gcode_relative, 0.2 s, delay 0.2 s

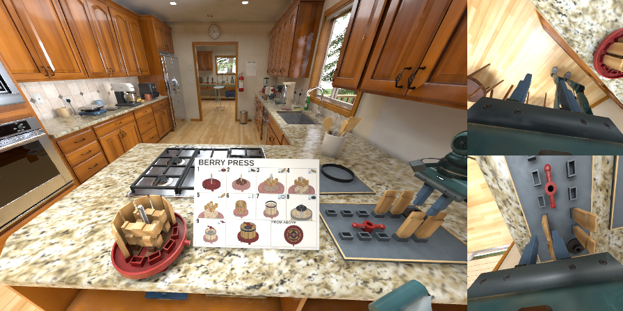R 255 -681 167, 1 1 -100, 94 -34 1, 29. L 377 425 270, -1 1 -100, 15 -99 -2, 52. Base. Camera 116 -28 526, 83 -28 -48, -31 -95 0

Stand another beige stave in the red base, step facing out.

T1 G91 G1 X0.9 Y-0.3 Z-13.2
